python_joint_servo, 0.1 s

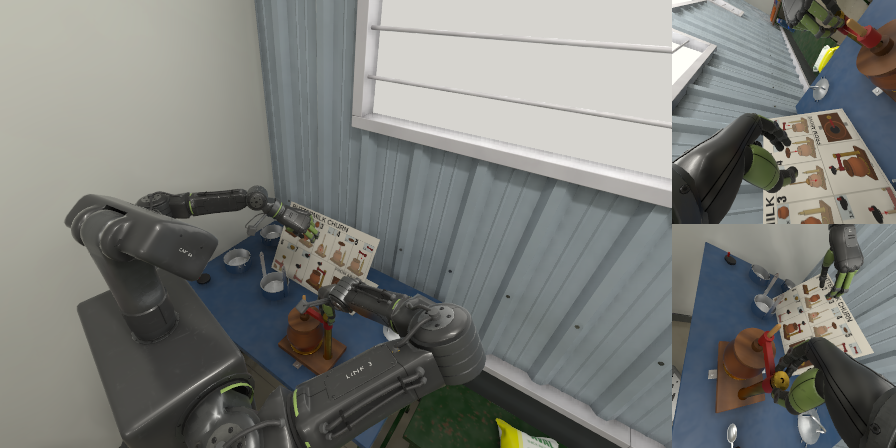R joints 113 25 -124 116 75 -27 36, 406 14 216, 1 -1 -100, 42 91 0, 21, tips 15 28 124, 25 64 126, 6 64 125, -10 43 56, -22 41 51. L joints 80 70 -79 104 96 -41 -50, 542 276 279, 50 5 -87, -33 94 -13, 32, tips 15 -23 124, 23 -70 125, 7 -70 126, -10 -40 66, -22 -39 60. Torso joints 453. Base. Camera 6 -424 961, 56 59 -58, 73 -68 2
right.servo_j([1.973, 0.431, -2.171, 2.024, 1.312, -0.464, 0.629])
right.gripper.move(0.021)
right.move_thumb(0.015, 0.028, 0.124)
right.move_index(0.025, 0.064, 0.126)
right.move_middle(0.006, 0.064, 0.125)
right.move_ring(-0.010, 0.043, 0.056)
right.move_little(-0.022, 0.041, 0.051)
left.servo_j([1.399, 1.225, -1.382, 1.816, 1.681, -0.711, -0.865])
left.gripper.move(0.032)
left.move_thumb(0.015, -0.023, 0.124)
left.move_index(0.023, -0.070, 0.125)
left.move_middle(0.007, -0.070, 0.126)
left.move_ring(-0.010, -0.040, 0.066)
left.move_little(-0.022, -0.039, 0.060)
torso.move(0.453)
base.move(0.000, 0.000, 0.000)

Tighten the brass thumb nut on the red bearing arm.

right.servo_j([1.924, 0.444, -2.096, 2.087, 1.062, -0.649, 1.034])
right.gripper.move(0.007)
right.move_thumb(0.019, 0.046, 0.119)
right.move_index(0.023, 0.054, 0.123)
right.move_middle(0.006, 0.057, 0.122)
right.move_little(-0.021, 0.041, 0.051)
left.servo_j([1.400, 1.225, -1.381, 1.819, 1.680, -0.712, -0.862])
left.move_middle(0.006, -0.071, 0.125)
left.move_little(-0.021, -0.039, 0.060)
